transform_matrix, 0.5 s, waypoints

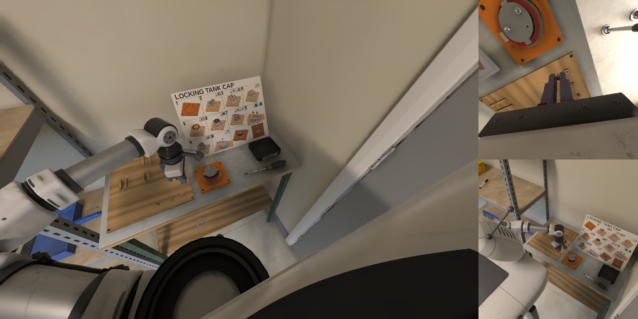R 626 23 887, -1 0 -100, -97 23 1, 8. Base. Camera 241 -32 1389, 59 -27 -76, -41 -91 0
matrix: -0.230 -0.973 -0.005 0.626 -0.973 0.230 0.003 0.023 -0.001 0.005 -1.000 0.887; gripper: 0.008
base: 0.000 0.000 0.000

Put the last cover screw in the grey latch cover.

matrix: -0.192 -0.981 -0.002 0.635 -0.981 0.192 0.002 -0.069 -0.001 0.002 -1.000 0.881; gripper: 0.000
